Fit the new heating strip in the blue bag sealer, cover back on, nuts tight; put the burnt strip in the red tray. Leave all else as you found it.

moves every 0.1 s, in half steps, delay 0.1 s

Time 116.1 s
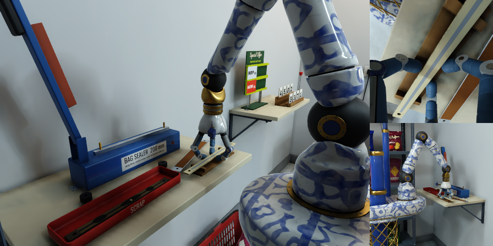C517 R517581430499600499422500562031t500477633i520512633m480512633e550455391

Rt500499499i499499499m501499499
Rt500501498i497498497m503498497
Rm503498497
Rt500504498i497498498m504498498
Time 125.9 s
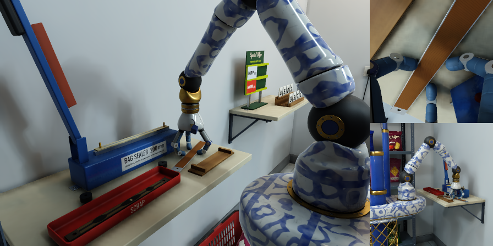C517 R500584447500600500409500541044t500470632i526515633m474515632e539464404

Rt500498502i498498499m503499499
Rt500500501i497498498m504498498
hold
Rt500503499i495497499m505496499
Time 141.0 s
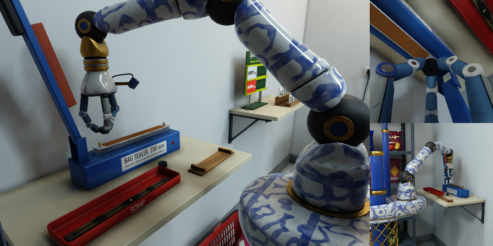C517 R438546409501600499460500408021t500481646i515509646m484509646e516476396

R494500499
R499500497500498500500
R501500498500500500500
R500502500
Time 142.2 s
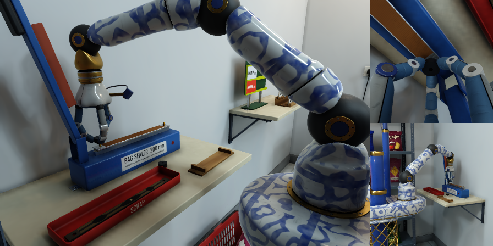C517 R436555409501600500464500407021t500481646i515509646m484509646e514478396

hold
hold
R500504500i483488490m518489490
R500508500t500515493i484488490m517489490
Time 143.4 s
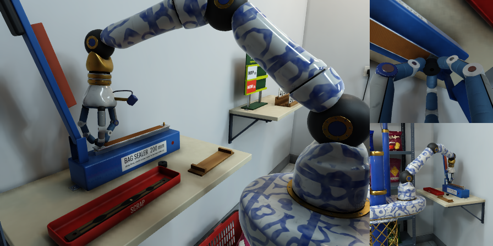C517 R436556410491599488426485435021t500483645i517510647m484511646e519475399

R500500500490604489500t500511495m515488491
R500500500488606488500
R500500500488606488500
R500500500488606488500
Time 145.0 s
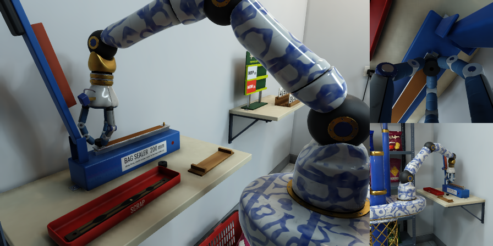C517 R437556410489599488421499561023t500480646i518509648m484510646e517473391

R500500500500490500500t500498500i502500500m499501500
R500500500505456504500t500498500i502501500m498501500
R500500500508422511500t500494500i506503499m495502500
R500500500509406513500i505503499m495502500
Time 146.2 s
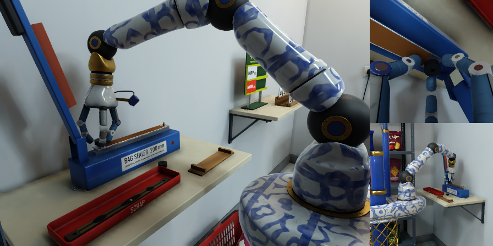C517 R437556410491599488469485406038t500473646i524513647m477513647e520476402

R500500500510402511500
R502498501510404511500
R500498500509402513500
R500500500509402513500
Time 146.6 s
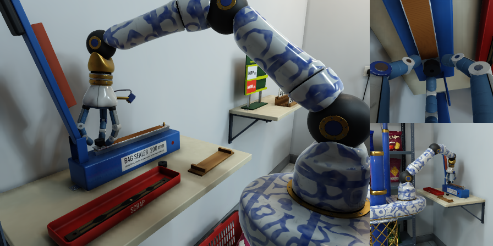C517 R437556410491599488533492406038t500473646i524513647m477513647e521477406

R500500500510402511500
R500500500510402511500
R500500500510410511500
R502500501505444507500
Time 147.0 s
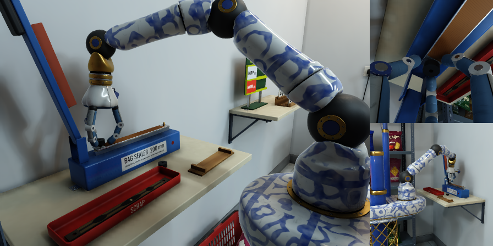C517 R437556410491599489589504455038t500473646i524513647m477513647e522479410

R502500501501480503500
hold
hold
R500498500500502500500t500502500i497499500m503498500
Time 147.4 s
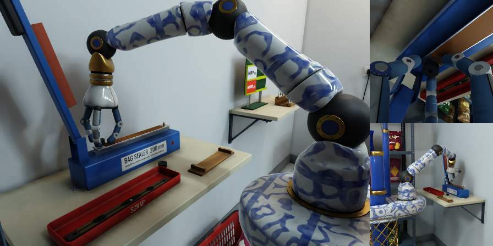C517 R437556410491599489591504459038t500473646i524513647m477513647e522480411

Rt500508500i495498500m505497500
R501500498500502500500t500510500i495498500
R501500498500504500500t500505500i495497500m505497500
Ri495497500m505497500
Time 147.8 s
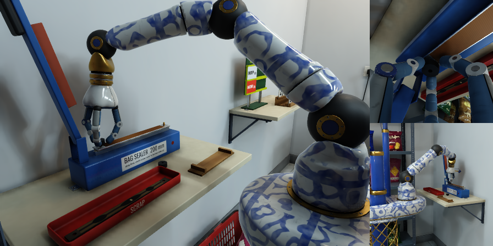C517 R437556410490599489590504457026t500480647i519511647m481511647e522479410

R500500500500502500500t500503498i496498498m504498498
R500500500500504500500t500510496i490494495m511494494
R500500500498512499500t500515494i485491491m517490490
R500498500495548493500t500515494i484491491m517489490
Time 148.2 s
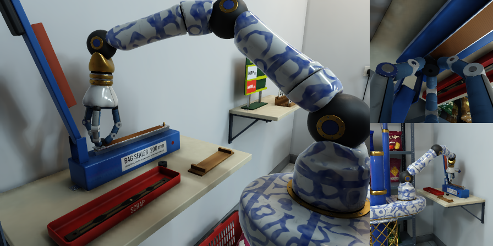C517 R437556410490599489588503453022t500482646i516509646m483511646e522479410

R500498500492586489500t500512495i487493493m513490492
R500498500491606487500m513489492
R500498500489608486500t500513494i485491492m515487491
R500498500488610488500t500514493i483490490m517486489
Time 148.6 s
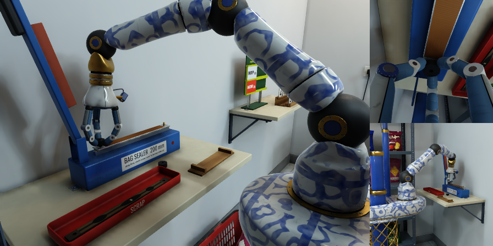C517 R437556410491599489525491404021t500483646i517509646m484512646e521477406

R500498500488610488500t500515493i481489489m518485488
R500498500489608486500t500514493
R500498500487610485500
R500498500488610488500
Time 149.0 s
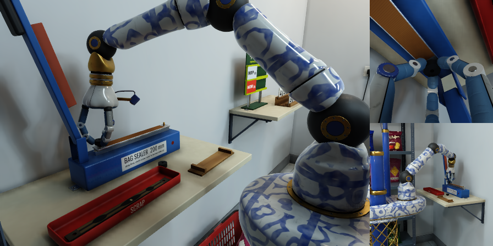C517 R437556410491599488454485412021t500483645i517509647m485512646e520475401

R500498500488610488500
R500498500486610487500i479490487m515483489
R500498500486608487500
R500498500488608488500
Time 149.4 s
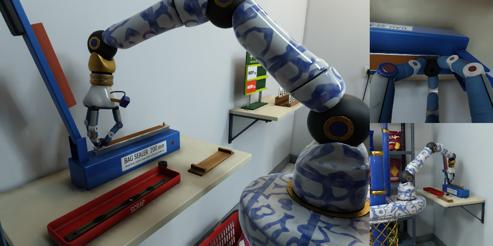C517 R437556410490599488404487475021t500483645i517509647m485512646e519474396

R499498502489610486500
R499498502486610487500
R500498500488602488500i479490487m513484490
R502498501493564492500
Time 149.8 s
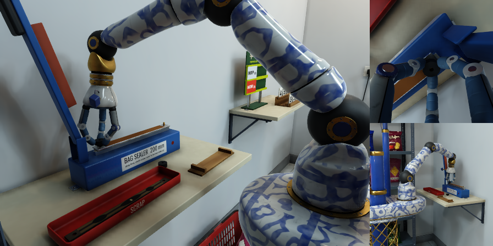C517 R436556410490599488416498553021t500482646i517509647m486510645e517473392

R502498501496522498500
R502498501
Rt501516492m512485492
Rt500512494i485492491m511490494
Rt500504498i495497497m503496498
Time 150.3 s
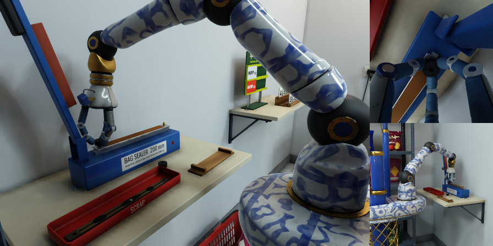C517 R436556410489599488421499561021t500481646i516509647m485510645e517473391

R502498501500498500500t500499500i501500500m500501500
R502498501500496500500t500499500i501501500m499501500
R502500501501488503500t500499500i501501500m498501500
R500500500504456506500t500498500i501501500
R500500500506422510500t500494499i505502499m495502500
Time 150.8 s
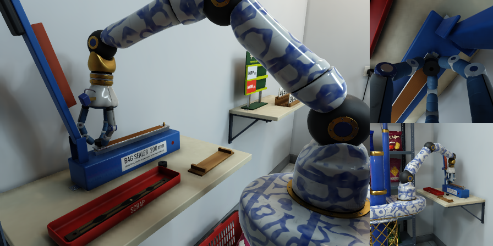C517 R437556410489599488416497554026t500479647i519511647m484511645e518473392

R500500500510406511500t500495500i505502499m495502501
R500498500510404511500m495501501
R500498500510402511500i502501500
R502500501509404513500m498500501
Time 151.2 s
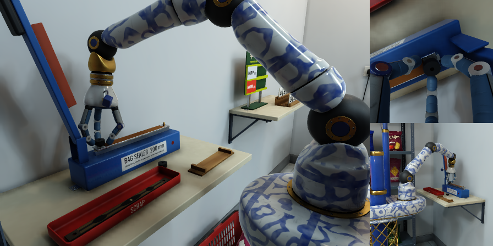C517 R437556410490599488401488488036t500474646i523513646m479513646e519474396

R500500500509402513500
R500498500510402511500
R500500500510402511500
R500500500510402511500
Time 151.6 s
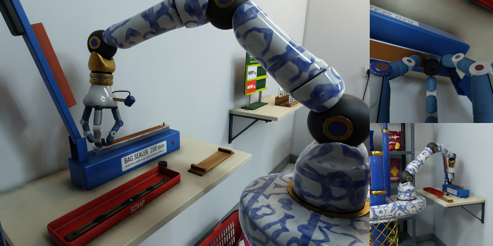C517 R437556410490599488437484424037t500474647i523513646m477513646e520475401

R500498500509404513500
R500498500509402513500
R502500501510402511500
R500500500510402511500
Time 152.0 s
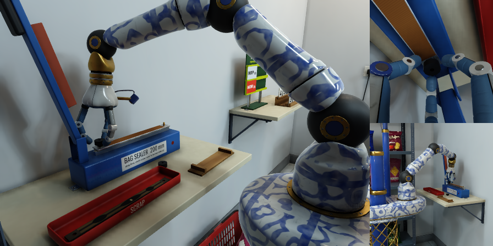C517 R437556410490599488506488401037t500474647i523513646m477513646e521477405

R500500500509404513500
R502500501509404513500
R500500500510402511500
R500500500510410511500
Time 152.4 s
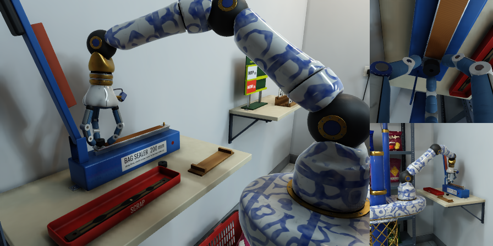C517 R437556410491599488571499430037t500474647i523513646m477513646e522479409

R500498500505444507500
R502498501501480503500
hold
hold
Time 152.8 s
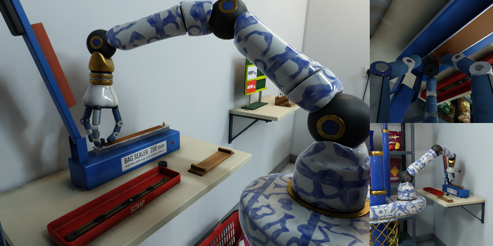C517 R437556410490599488591504459037t500474647i523513646m477513646e522480411

R501500498500502500500t500503500i498499500m502499500
Rt500505500i493496500m507496500
R500500500500504500500t500505500i491495500m504498500
Rt500505500i496498500m504498500
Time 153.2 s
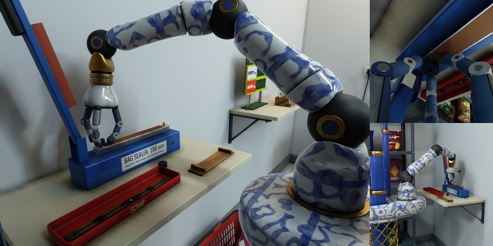C517 R437556410490599489591504458030t500477647i520511646m480511647e522479410

R500500500500502500500t500505500i496498500m501500500
R500500500500502500500t500502499i497499499m503498499
R500500500500504500500t500507496i489494494m511493494
R500500500499512497500t500513493i482490490m519489490
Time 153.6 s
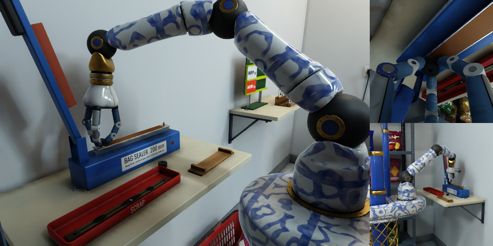C517 R437556410490599489590504456024t500480647i516509647m482511647e522479410

R500500500495548493500t500515492i481489488m520488488
R500498500492586489500t500514493i481490489m519488489
R500498500490606489500t500513494i481491489
R500498500488608488500
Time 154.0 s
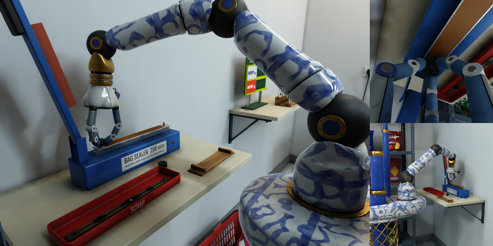C517 R437556410490599489554496416021t500482645i516508646m484511646e522478407

R500498500489610486500m518487489
R498498499489610486500
R500498500489610486500
R499498502488610488500i479492488m517486489
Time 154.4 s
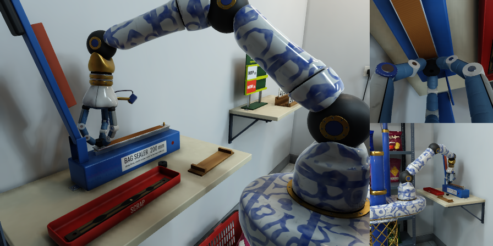C517 R437556410490599488484487402021t500483645i516508646m484512646e520476402

R499498502488610488500
R500498500486610487500
R497498501487608485500t500511495i477492487m516484489
R499498502489608486500
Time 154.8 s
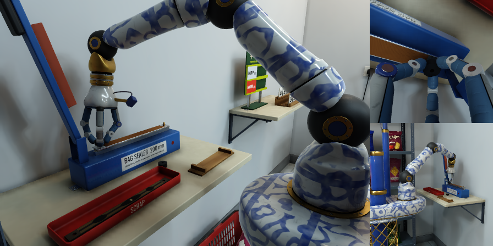C517 R437556410490599488416485447021t500483645i517508647m485512646e519474397

R499498502488610488500
R499498502488610488500
R499498502488610488500
R501498503488602488500i476493486m515486491
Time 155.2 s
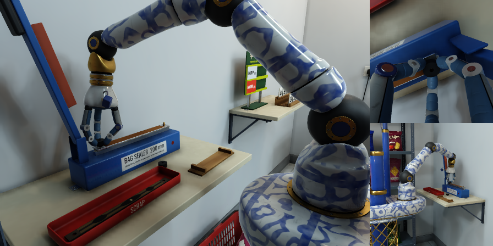C517 R436556410490599488404493527021t500482645i516508647m485510645e518473392

R501498503492564494500
R501498503496524498500
hold
hold
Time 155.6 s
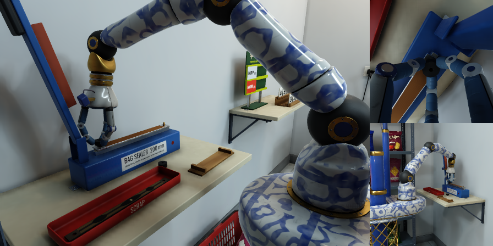C517 R436556410489599488422499562021t500481646i516507647m485510645e517473391

Rt500510495i483494490m511490494
R502498501499496502500t500503498i494498497m504496498
R502498501499494502500t500499500i501500500m499500500
R502500501499488502500t500499500i501501500m499501500
R502500501504456506500t500499500i501501500m499501500
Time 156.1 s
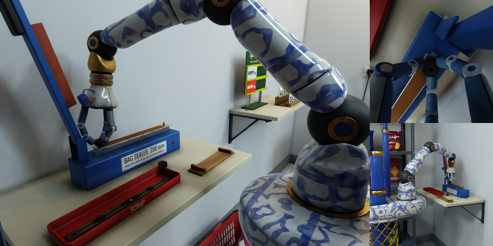C517 R436556410489599488420498560024t500480646i518508647m484510645e517473391

R502500501508422511500t500498500i501501500m498501500
R502500501510406511500t500495500i505503499m496503500
R500500500510402511500i506504499m494503501
R500500500510402511500i505504499
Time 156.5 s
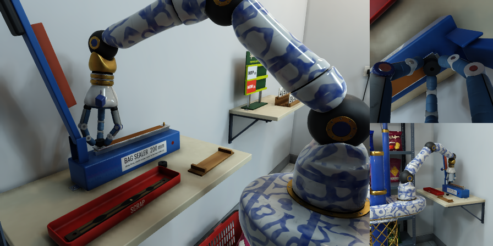C517 R437556410489599488401490506031t500476646i521511647m481512645e519474395

R500498500510402511500i502502500m498500501
R500498500510402511500m499500501
R500500500510402511500
R502500501510402511500i499500500
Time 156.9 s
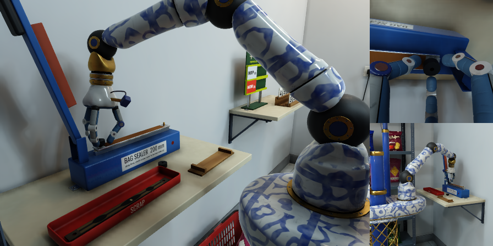C517 R437556410490599488424485437038t500474646i524513646m477513646e519475399

R500500500509404513500
R500500500509402513500t500499501
R500500500510404511500
R500498500510404511500
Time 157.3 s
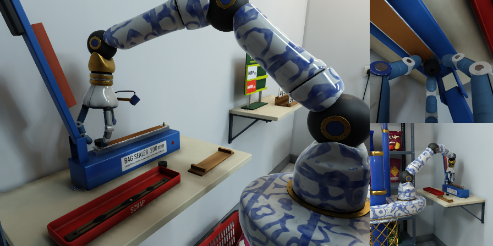C517 R437556410490599488487487402038t500473646i523513646m477514647e521476404

R500498500510402511500
R502500501510402511500
R502500501509402513500
R500500500509402513500
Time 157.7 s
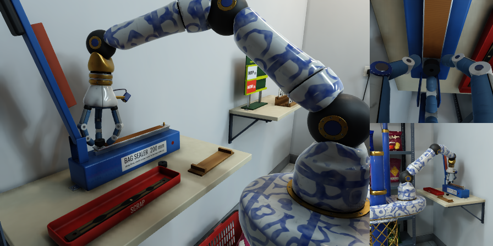C517 R437556410491599488558496418038t500473647i523513646m477513647e522478408

R500500500510410511500
R500500500505444507500
R500500500501480503500
hold
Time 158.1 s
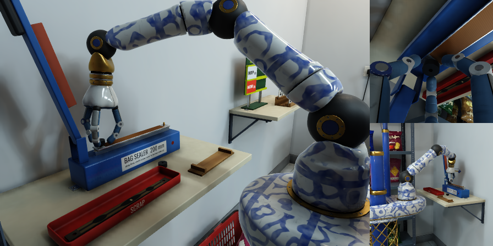C517 R437556410490599489591504458038t500473647i523513646m477513647e522480410

hold
R500498500500502500500t500504500i498499500m502499500
Rt500506500i493496500m507496500
R500500500500502500500t500506500i491495500m504498500
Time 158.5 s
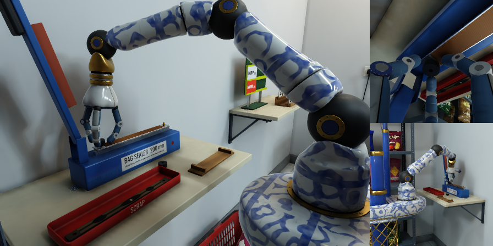C517 R436556410490599489591504458035t500475647i523513646m478513647e522480410

R500500500500504500500t500506500i496498500m504497500
Rt500505500i496498500m500500499
R500500500500502500500t500504498i496498498m506496498
R502500501500502500500t500508495i490494494m512493494
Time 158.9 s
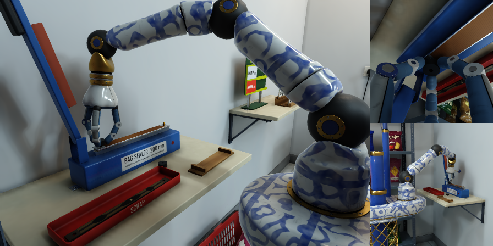C517 R436556410490599489590504457025t500480647i517510647m481511647e522479410

R503500499499512497500t500511494i486492492m516491492
R500500500495548493500i487493493
R500498500492586489500i488495494m514492493
R500498500488606488500i486495493
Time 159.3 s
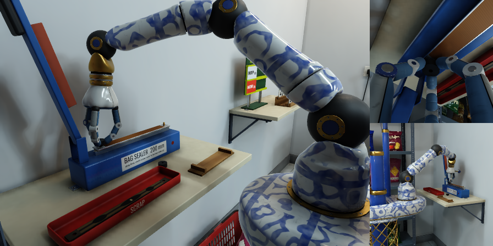C517 R436556410490599488576500436021t500482646i516507646m483511646e522478408

R500498500489610486500t500511494i484494491m516489491
R500498500489610486500t500513494i481493490m517487490
R500498500489608486500i480492489m518486489
R500498500489610486500m517485489
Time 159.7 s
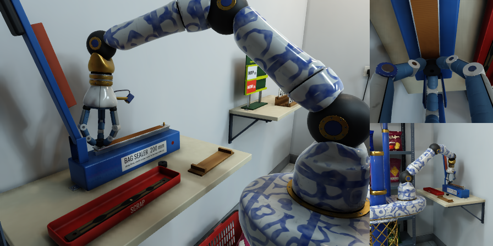C517 R437556410490599488504489401021t500483645i516508646m484512646e520476403

R500498500489608486500
R500498500488610488500
R500498500488610488500i478493488
R500498500489610486500
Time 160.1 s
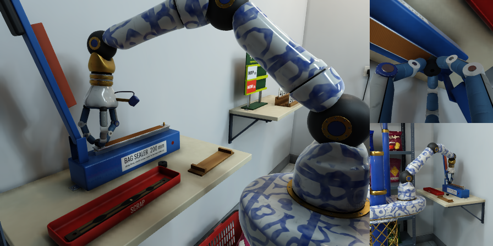C517 R437556410490599488430484431021t500483645i517507646m485512646e520474398

R498498499487610485500
R498498499486610487500
R499498502488608488500i477494487m514485490
R499498502488610488500
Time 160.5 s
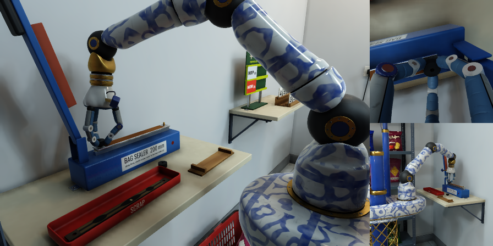C517 R437556410490599488401490506021t500482645i517507647m485511645e518474394

R499498502488604488500
R499498502493564492500
R500498500496522498500i476495487m513486492
hold
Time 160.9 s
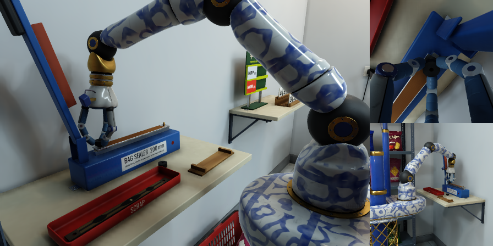C517 R436556410490599488421499561021t500481646i516507646m485510644e517473391

Rt501512494i480497489m511488494
R501498503500500500500t501507497i488497494m507493497
Rt500502499i496499498m503498499
R501500503499498502500t500500499i501499500m501501500
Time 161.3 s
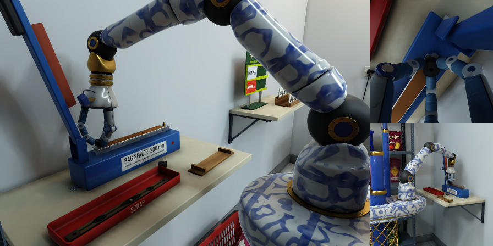C517 R436556410490599488421499561022t500480646i516509647m483509645e517473391

R502500501499496502500t500499500i501500500m500501500
R502500501501488503500t500499500i501501500m499501500
R500500500505456504500t500498500i501501499m498502500
R500500500507422508500t500496500i505503499m495503500
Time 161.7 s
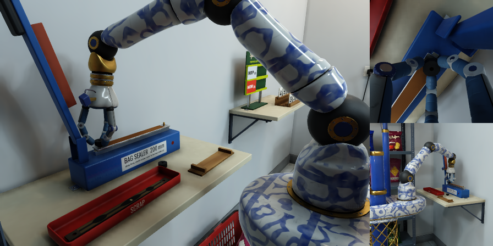C517 R437556410489599488416497554026t500478646i519510647m483510645e518473392

R500500500508406511500t500496500i506504499m494504501
R500500500509402513500t500497500i504503500
R500498500509404513500t500498500m498501501
R502498501510404511500
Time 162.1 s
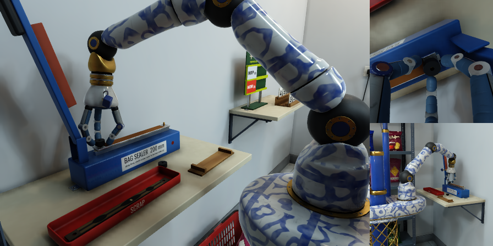C517 R436556410490599488402488487037t500474646i523513646m477514646e519474396

R500500500510404511500
R500500500509402513500
R502500501510402511500
R502500501510402511500
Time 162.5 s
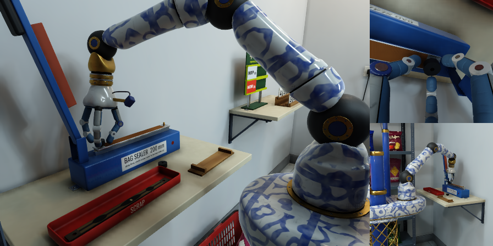C517 R437556410490599487437484424038t500473646i524513646m477514646e520475400

R498500499510402511500
R500498500509402513500
R500498500509402513500
R500500500510404511500
